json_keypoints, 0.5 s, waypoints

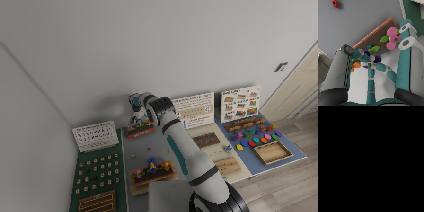R 676 314 145, 0 0 -100, 95 31 0, 24, tips 0 -20 132, 98 -32 141, 12 16 134, -11 17 133, -97 -31 140. Base. Camera 24 185 1009, 69 -4 -73, -5 -100 0
{"arm": {"points": [676.3, 313.7, 265.3, 655.0, 306.8, 145.4, 697.0, 320.5, 145.3], "thumb": [0.0, -20.0, 132.5], "index": [97.6, -31.6, 141.0], "middle": [12.3, 15.9, 133.6], "ring": [-11.4, 16.6, 133.5], "little": [-97.0, -31.5, 140.4]}, "base": [0.0, 0.0, 0.000]}

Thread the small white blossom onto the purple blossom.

{"arm": {"points": [676.4, 313.8, 266.6, 649.8, 305.2, 146.7, 702.4, 322.4, 146.6], "thumb": [0.0, -25.1, 131.9], "index": [105.1, -34.1, 136.0], "middle": [15.2, 19.9, 132.6], "ring": [-14.8, 21.3, 132.5], "little": [-104.0, -34.0, 135.9]}}
